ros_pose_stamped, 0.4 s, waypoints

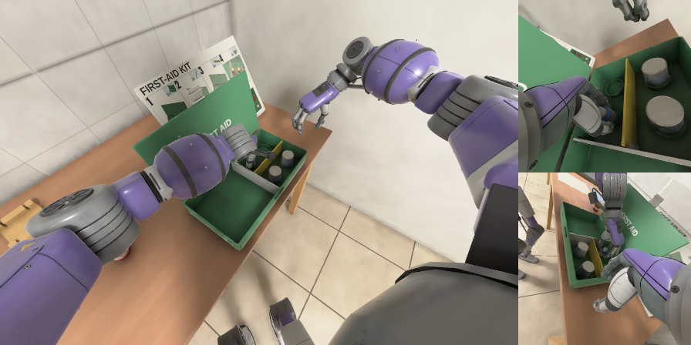R 500 -383 122, 0 0 -100, 18 98 0, 49, tips 15 15 125, 24 78 126, 7 78 126, -10 40 66. L 519 -178 34, 2 1 -100, -86 50 -2, 24, tips 15 -26 124, 24 -65 125, 6 -65 125, -10 -43 56. Base. Head -25 55. Camera 134 -31 546, 52 -24 -82, -42 -91 0
right_pose: {position: {x: 0.5005, y: -0.3826, z: 0.1216}, orientation: {x: -0.089, y: -0.996, z: -0.001, w: 0.001}}
right_gripper: {position: 0.0488}
right_thumb: {thumb_x: 0.0147, thumb_y: 0.0146, thumb_z: 0.1249}
right_index: {index_x: 0.0237, index_y: 0.0784, index_z: 0.1259}
right_middle: {middle_x: 0.0065, middle_y: 0.0784, middle_z: 0.1255}
right_ring: {ring_x: -0.0099, ring_y: 0.0402, ring_z: 0.0657}
left_pose: {position: {x: 0.5188, y: -0.1781, z: 0.0336}, orientation: {x: -0.498, y: 0.867, z: -0.002, w: 0.012}}
left_gripper: {position: 0.0245}
left_thumb: {thumb_x: 0.0146, thumb_y: -0.0257, thumb_z: 0.1242}
left_index: {index_x: 0.0240, index_y: -0.0652, index_z: 0.1253}
left_middle: {middle_x: 0.0063, middle_y: -0.0651, middle_z: 0.1252}
left_ring: {ring_x: -0.0101, ring_y: -0.0427, ring_z: 0.0556}
base: {forward: 0.0000, left: 0.0000, turn_left: 0.000}
head: {pan: -0.437, tilt: 0.959}

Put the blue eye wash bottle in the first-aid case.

right_pose: {position: {x: 0.5004, y: -0.3826, z: 0.1218}, orientation: {x: -0.089, y: -0.996, z: -0.001, w: 0.001}}
right_gripper: {position: 0.0666}
right_thumb: {thumb_x: 0.0147, thumb_y: 0.0056, thumb_z: 0.1249}
right_index: {index_x: 0.0237, index_y: 0.0874, index_z: 0.1259}
right_middle: {middle_x: 0.0065, middle_y: 0.0874, middle_z: 0.1255}
right_ring: {ring_x: -0.0099, ring_y: 0.0402, ring_z: 0.0658}
left_pose: {position: {x: 0.5189, y: -0.1780, z: 0.0331}, orientation: {x: -0.498, y: 0.867, z: -0.002, w: 0.008}}
left_gripper: {position: 0.0285}
left_thumb: {thumb_x: 0.0145, thumb_y: -0.0232, thumb_z: 0.1243}
left_index: {index_x: 0.0240, index_y: -0.0679, index_z: 0.1255}
left_middle: {middle_x: 0.0064, middle_y: -0.0677, middle_z: 0.1255}
left_ring: {ring_x: -0.0100, ring_y: -0.0424, ring_z: 0.0558}
base: {forward: 0.0000, left: 0.0003, turn_left: 0.000}
head: {pan: -0.435, tilt: 0.959}
